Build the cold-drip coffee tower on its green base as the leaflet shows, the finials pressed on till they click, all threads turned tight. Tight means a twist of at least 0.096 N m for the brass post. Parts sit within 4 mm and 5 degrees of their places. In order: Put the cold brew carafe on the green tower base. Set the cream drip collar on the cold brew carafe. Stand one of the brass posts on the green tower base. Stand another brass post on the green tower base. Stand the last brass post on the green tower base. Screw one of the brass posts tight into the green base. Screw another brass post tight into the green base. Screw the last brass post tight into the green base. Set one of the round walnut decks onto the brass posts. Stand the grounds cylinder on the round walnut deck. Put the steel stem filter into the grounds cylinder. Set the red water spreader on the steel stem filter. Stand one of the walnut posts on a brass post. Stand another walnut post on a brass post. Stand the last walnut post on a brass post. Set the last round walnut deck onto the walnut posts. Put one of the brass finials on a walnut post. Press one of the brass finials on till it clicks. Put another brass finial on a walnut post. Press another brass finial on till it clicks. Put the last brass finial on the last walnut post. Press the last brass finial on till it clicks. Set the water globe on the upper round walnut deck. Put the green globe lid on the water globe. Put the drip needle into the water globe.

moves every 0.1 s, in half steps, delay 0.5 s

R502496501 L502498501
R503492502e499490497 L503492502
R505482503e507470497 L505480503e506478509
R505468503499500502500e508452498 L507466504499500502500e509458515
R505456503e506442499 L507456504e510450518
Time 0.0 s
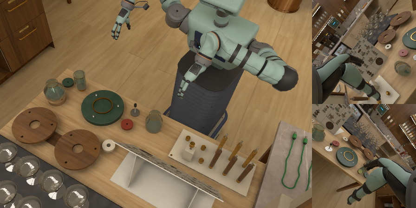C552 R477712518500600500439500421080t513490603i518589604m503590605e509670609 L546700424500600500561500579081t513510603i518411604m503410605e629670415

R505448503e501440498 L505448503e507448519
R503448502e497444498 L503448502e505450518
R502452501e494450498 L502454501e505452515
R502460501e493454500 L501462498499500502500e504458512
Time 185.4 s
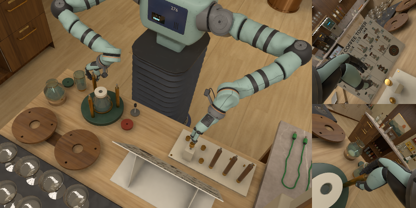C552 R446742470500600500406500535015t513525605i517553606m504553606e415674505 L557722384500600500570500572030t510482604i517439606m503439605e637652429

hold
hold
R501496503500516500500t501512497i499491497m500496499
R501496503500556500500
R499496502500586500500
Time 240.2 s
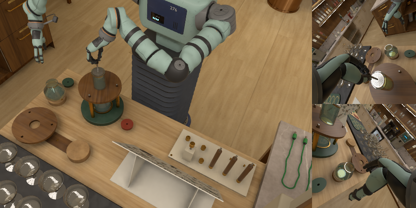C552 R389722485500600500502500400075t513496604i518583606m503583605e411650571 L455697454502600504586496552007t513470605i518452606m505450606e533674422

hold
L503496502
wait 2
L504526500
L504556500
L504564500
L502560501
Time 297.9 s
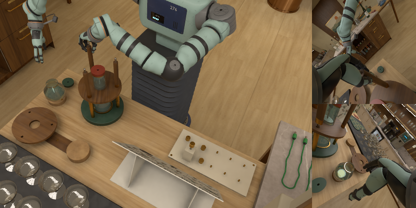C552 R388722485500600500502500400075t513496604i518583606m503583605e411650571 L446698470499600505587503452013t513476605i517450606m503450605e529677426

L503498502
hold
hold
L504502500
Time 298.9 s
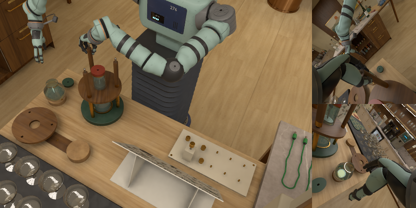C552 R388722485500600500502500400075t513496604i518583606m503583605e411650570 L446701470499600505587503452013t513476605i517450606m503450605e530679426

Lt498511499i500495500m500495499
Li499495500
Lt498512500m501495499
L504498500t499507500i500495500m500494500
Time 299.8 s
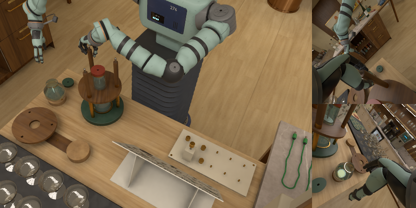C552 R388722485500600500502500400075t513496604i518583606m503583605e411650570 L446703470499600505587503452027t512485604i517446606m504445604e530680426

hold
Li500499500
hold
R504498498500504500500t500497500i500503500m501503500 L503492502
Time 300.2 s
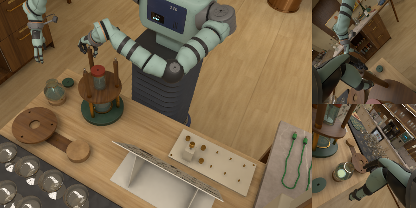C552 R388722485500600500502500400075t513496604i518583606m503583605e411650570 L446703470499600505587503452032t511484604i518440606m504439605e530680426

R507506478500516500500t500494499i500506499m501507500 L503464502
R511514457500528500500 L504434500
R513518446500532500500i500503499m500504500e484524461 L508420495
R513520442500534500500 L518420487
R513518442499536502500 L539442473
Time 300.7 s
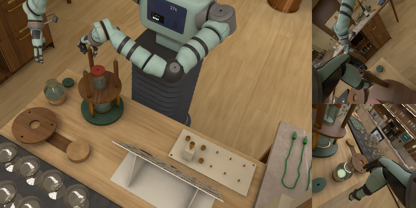C552 R388722485500600500501500400075t513496604i518583606m503583605e411650570 L446703470499600505587503452031t511482604i518439605m504439605e530680426

R513518442499538502500 L560466458
R514518440499538502500 L578484445
R514518440499538502500 L588492437498500499500e577514454
R513518442499536502500 L590498434e581518459
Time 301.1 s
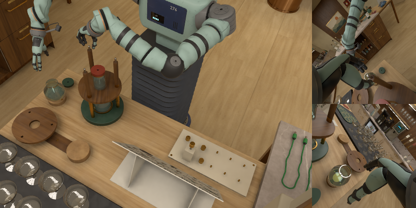C552 R390727475501600500481501402080t513490603i518587605m504590606e409654565 L447689470499600505587503452031t511482604i518439605m504439605e529672425

R512520444499536502500 L590500434
R512522444501538503500 L589502436
R512522444502538501500 L589504436498500499500
R512528444499536502500 L589514436e591520484
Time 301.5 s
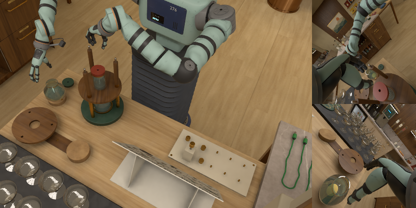C552 R392731462501600500454500411080t513490603i518588605m504590606e406662555 L460683459498600505588504452031t511482604i518439605m504439605e539668416

R512536444499536502500 L588524437499502497500e590526493
R512546444499536502500 L585532438e591528499
R512554444502536501500 L584536440499500497500e591528506
R512560444502536501500 L582540438e587526513
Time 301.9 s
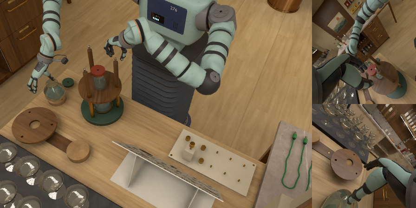C552 R394737449501600500431501428080t513490603i518588605m504590606e406672540 L479683444498600504588504452031t511482604i518439605m504439605e558671407

R513560446499536502500 L582538438497500498500e584522518
R511558460499528502500 L583540441
R508550477499518502500 L583540441
R504530490 L583538441
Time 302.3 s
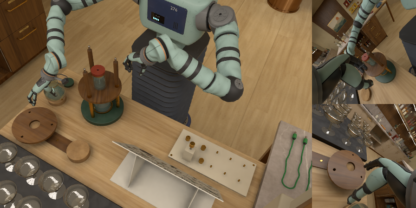C552 R396747436501600500414501450080t513490603i518588605m504590606e410682523 L498689430498600503587503452031t511482604i518439605m504439605e580677405

L583538441
L581540440e553512529
L581540440498500496500e544514528
L581540440
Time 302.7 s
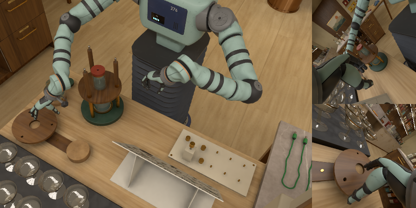C552 R398760425501600500404501471080t513490603i518588605m504590606e421691505 L516698416498600502588503452031t511482604i518439605m504439605e599682409

L581540440
L581540440497500498500
L575540446
L555544462
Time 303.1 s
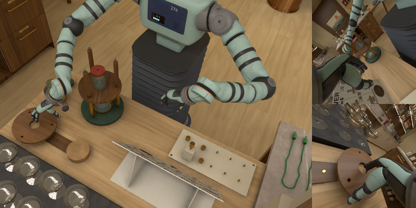C552 R398762424500600500404500473080t513490603i518588605m504590606e425693502 L533706402498600502587502452031t511482604i518439605m504439605e615684415

L534542477
L515526491
L504506500
hold
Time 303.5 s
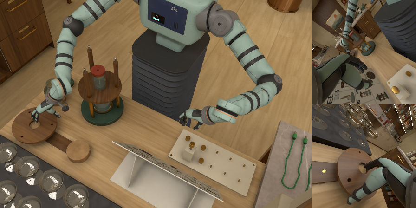C552 R398762424500600500404500473080t513490603i518588605m504590606e425693502 L551715388499600501587501451031t511482604i518439605m504439605e623686421

hold
hold
hold
R498498503 L498498503
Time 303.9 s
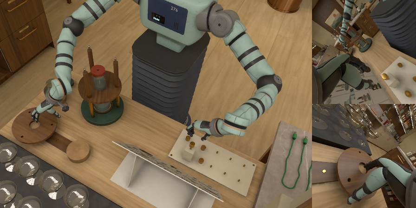C552 R398762424500600500404500473080t513490603i518588605m504590606e425693502 L557722383499600500587501451031t511482604i518439605m504439605e625688423

L495496504
hold
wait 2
R500512504
R502526504 L501498503
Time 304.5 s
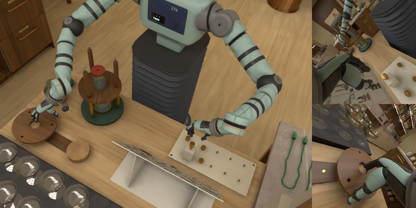C552 R398763424500600500404500473080t513490603i518588605m504590606e425693502 L557723384500600500587500452031t511482604i518439605m504439605e625688423

R502528504
R501524503
R501512503
hold
hold
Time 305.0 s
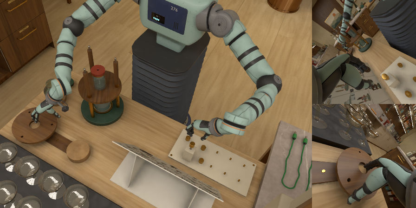C552 R398764425500600500404500473080t513490603i518588605m504590606e425694502 L557722384500600500587500452031t511482604i518439605m504439605e624688423

R501498503500500500500
Rt500502501i500497501m500496500
Rt500504501i500495501m500494500
Rt500504501i500495500
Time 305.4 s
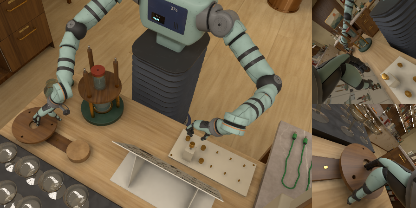C552 R398769425500600500404500473080t513490603i518588605m503590605e428696501 L557723384500600500587500452031t511482604i518439605m504439605e624688423

Rt500505501i500499500m500495500
Ri500504499m500495500
Rt500501500m500495500
Rt500498500m500495500
Rt500499500m500499500
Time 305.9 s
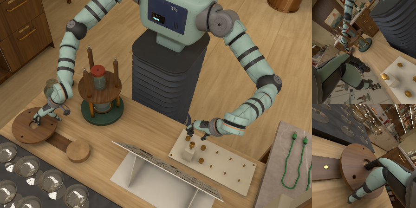C552 R398769425500600500404500473080t513492604i518584606m503587605e428697501 L557723384500600500587500452031t511482604i518439605m504439605e624688423

Rt500512503i500492502m500495501
Rt500526502i499483503m500491500
Rt501536501i499477503m500487500
Rt501533500m500486500
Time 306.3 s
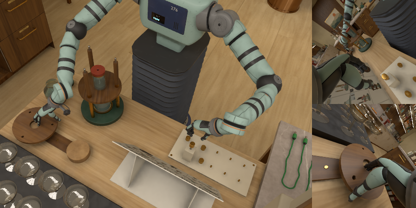C552 R398769425500600500404500473078t513494604i518586605m504583605e428697501 L557723384500600500587500452031t511482604i518439605m504439605e624688423

Rt501533499i500479501m500485499
hold
Ri500480501m500485499
hold
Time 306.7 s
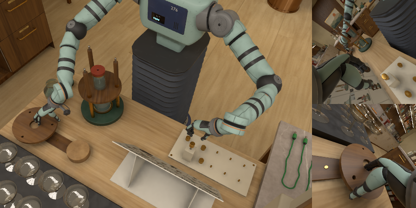C552 R398769425500600500404500473070t513499606i517581607m504582605e428696501 L557723384500600500587500452031t511482604i518439605m504439605e624688423

hold
R500468504
R501434506500496500500
R506408509500490500500e457458527
R511392512500486500500
R515388514500482500500
R516390515500480500500
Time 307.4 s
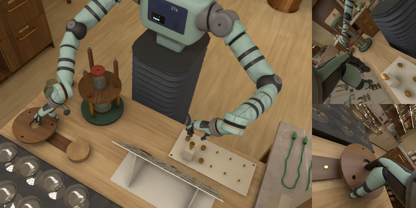C552 R398769425500600500404500473069t513499606i517580607m504581605e428696501 L557723384500600500587500452031t511482604i518439605m504439605e624688423

R515390514500480500500
R515390514501480498500e474444522
R515390514501480498500e477442521
R518392516500478500500e482446521 L501496503
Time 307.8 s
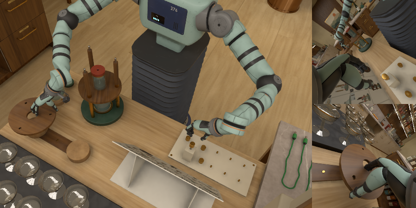C552 R400749426500600500406500465069t513499606i517580607m504581605e419689507 L557723384500600500587500452031t511482604i518439605m504439605e625688423

R522404521500472500500
R525414523500468500500
R526428526500466500500t499533499
R528438527500464500500
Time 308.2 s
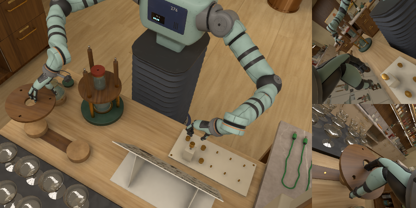C552 R403725429500600500413500451069t513499606i517580607m504581605e412678515 L557723384500600500587500452031t511482604i518439605m504439605e624688423

R529444526500462500500
R529446526500462500500
R529444526500464500500
R529444526500464500500
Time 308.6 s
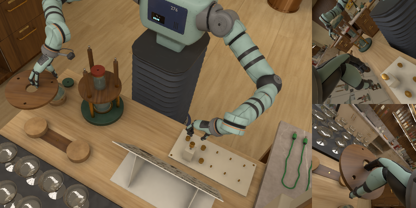C552 R408706433500600500426500433069t513499606i517580607m504581605e408667521 L557722384500600500587500452031t511482604i518439605m504439605e624688423

R528448527500464500500
R529452528498462499500
R530462527499462497500
R529474526501464498500t502532499i501481501m499485499
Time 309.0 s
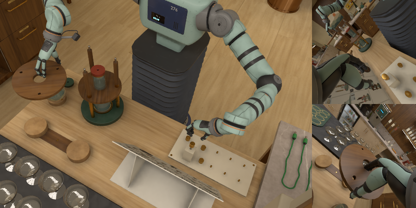C552 R414695439500600500448500415069t512499606i517580607m504581605e406662529 L557722384500600500587500452031t511482604i518439605m504439605e624688423

R529486526500464500500
R529492526498464499500
R528494527498464499500
R529494528500462500500
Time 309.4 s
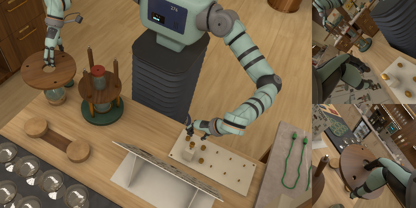C552 R421685444500600500473500404069t512499606i517580607m504581605e405657536 L557722384500600500587500452031t511482604i518439605m504439605e624688423

R530494527500462500500
R529494526498464499500
R529496526499464497500
R528496527501464498500
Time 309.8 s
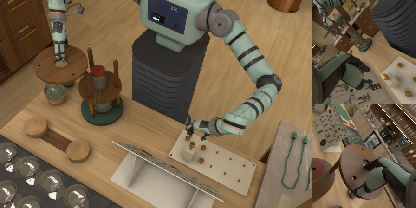C552 R427683449500600500501500400069t512499606i518580607m504581605e405657540 L557722384500600500587500452031t511482604i518439605m504439605e624688423

R529496526500464500500
R529496526498462499500
R530496527498462499500
R529500526500464500500t503533499
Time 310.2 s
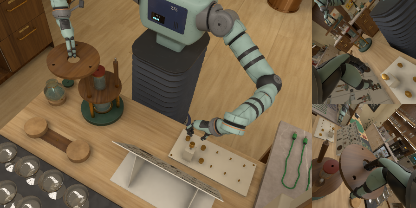C552 R433683455500600500529500404069t512499606i518580607m504581605e405658544 L557722384500600500587500452031t511482604i518439605m504439605e624688423

R524512522501470498500
R517520518501478498500
R510514511500488500500
R504502505498496499500
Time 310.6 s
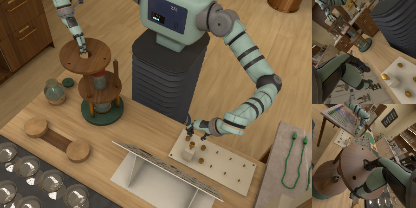C552 R440683460500600500555500416069t512499606i518580607m504581605e405659545 L557722384500600500587500452031t511482604i518439605m504439605e624688423

hold
hold
R502504501499500497500
R502510501500500496500
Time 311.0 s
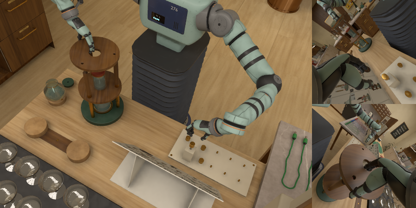C552 R444687464500600501570501429069t514499606i518580607m504581605e405662545 L557722384500600500587500452031t511482604i518439605m504439605e624688423

R502506501500500496500
hold
Rt500533499
hold
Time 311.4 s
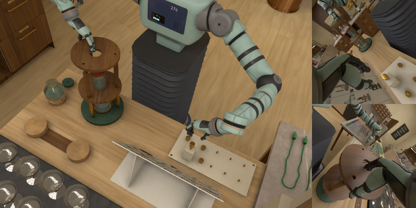C552 R444687464500600500571500430069t514499606i518580607m504581605e405662545 L557722384500600500587500452031t511482604i518439605m504439605e624688423

hold
R501498503
R501502503
R501504503
R501504503
R501506503
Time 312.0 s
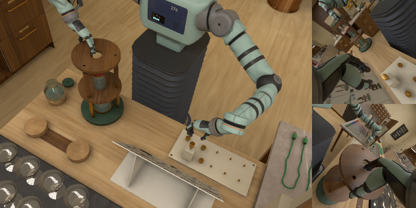C552 R445689464502600501571499430069t514499606i518580607m504581605e405664545 L557722384500600500587500452031t511482604i518439605m504439605e624688423

R501506503
hold
hold
hold
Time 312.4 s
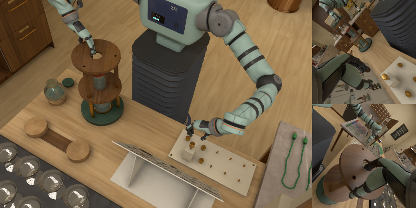C552 R445690464502600501571499430069t513499606i518580607m504581605e405664546 L557722384500600500587500452031t511482604i518439605m504439605e624688423

R501506503
R501514503
R501514503
R501510503
R502504501
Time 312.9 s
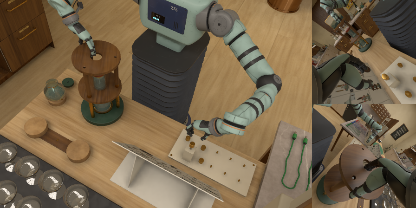C552 R445692464502600501571499430069t513499606i518580607m504581605e405665546 L557722384500600500587500452031t511482604i518439605m504439605e624688423

hold
hold
Rt497507501i500501500m500507500
Rt495490497i500503500m500514499
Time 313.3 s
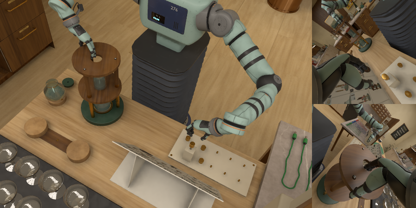C552 R445695464502600501571499430069t513499606i518580607m504581605e405667546 L557722384500600500587500452031t511482604i518439605m504439605e624688423

Rt495485495m500517497
Rt497482493i500501500m500515497
R501498503t499492497i500504499m500503500
Rt500502501i500507498m500496502
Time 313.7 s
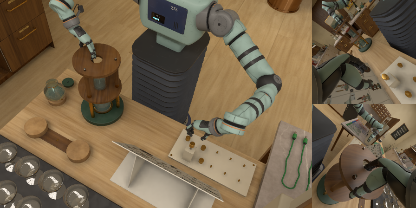C552 R445696464502600501571499430069t513499606i518580607m504581605e405667546 L557722384500600500587500452031t511482604i518439605m504439605e624688423

Rt501507503i500507498m500493502
Rt500505502i500505498
R501498503
hold
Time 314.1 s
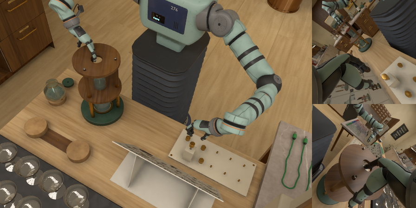C552 R445696464503600500571499430080t509485601i518583606m504599603e405667546 L557722384500600500587500452031t511482604i518439605m504439605e624688423

hold
R497470505i500503499 L516512515t501502500i500498500m500499500
R488442507 L534530532
R469440516t500499500 L547542542e538526545
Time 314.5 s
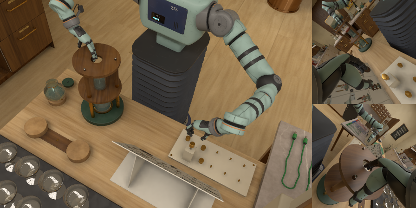C552 R445696464503600500571498430080t509489603i518589604m504593605e405668546 L557722384500600500587500452031t511482604i518439605m504439605e624688423

R442454524499498502500 L554552546e540528552
R417476533 L549560543t501500500e535528553
R405498537502500501500 L540566535
R404524536502500501500 L528576527
R409544532501500503500 L520584520
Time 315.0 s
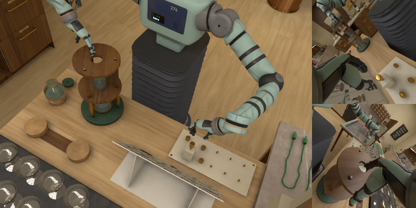C552 R442688465503600500571498430080t509489603i518591604m504593605e405664547 L562727388500600500588500452033t512484604i518437605m504438606e628689426

R418560528 L518586516
R425572528501500503500 L516584515
R430576529 L512568510
R430576529501500503500 L506548506
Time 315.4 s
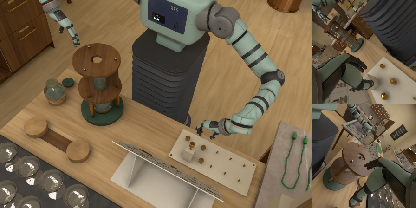C552 R424685472502600500572499430080t509488602i518591603m504593605e406659555 L572742396499600500588501452034t513484604i518437605m504438606e636696438

R428578527 L502524504
R432576528
R451568521501500503500
R473558513
